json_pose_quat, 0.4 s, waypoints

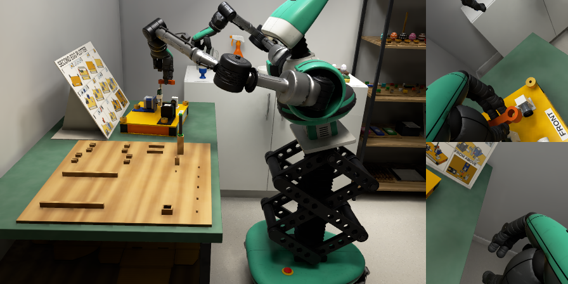R 462 -259 1053, 0 0 -100, 98 -20 0, 26, tips 15 26 124, 23 67 126, 6 67 125, -10 41 66, -22 39 60. L 582 -6 1017, -1 -1 -100, 12 99 -1, 7, tips 15 -35 124, 24 -57 126, 6 -57 125, -10 -43 56, -22 -42 51. Base. Camera 447 1470 1378, -3 -92 -38, -100 2 3
{"right": {"position": [0.462, -0.259, 1.053], "rotation": [0.001, 0.775, 0.632, -0.001], "gripper": 0.026, "thumb": [0.015, 0.026, 0.124], "index": [0.023, 0.067, 0.126], "middle": [0.006, 0.067, 0.125], "ring": [-0.010, 0.041, 0.066], "little": [-0.022, 0.039, 0.060]}, "left": {"position": [0.582, -0.006, 1.017], "rotation": [0.005, -0.059, -0.998, 0.006], "gripper": 0.007, "thumb": [0.015, -0.035, 0.124], "index": [0.024, -0.057, 0.126], "middle": [0.006, -0.057, 0.125], "ring": [-0.010, -0.043, 0.056], "little": [-0.022, -0.042, 0.051]}, "base": [0.000, 0.000, 0.000]}

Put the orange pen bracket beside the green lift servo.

{"right": {"little": [-0.021, 0.039, 0.060]}, "left": {"position": [0.580, -0.006, 1.011], "gripper": 0.000, "thumb": [0.016, -0.048, 0.120], "index": [0.022, -0.050, 0.123], "middle": [0.006, -0.050, 0.122], "ring": [-0.010, -0.042, 0.056]}}
